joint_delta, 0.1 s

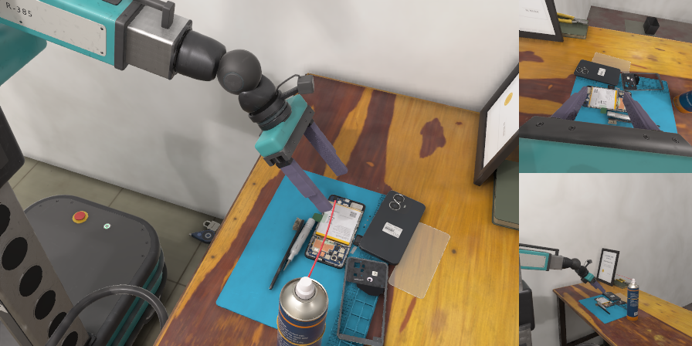R joints 84 76 59 -8 -35 12, 100 -738 102, -2 -66 -75, -100 2 1, 86. Torso joints 669. Camera -538 -852 815, 63 25 -73, 37 -93 0

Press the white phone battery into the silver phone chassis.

R499508491500492500540
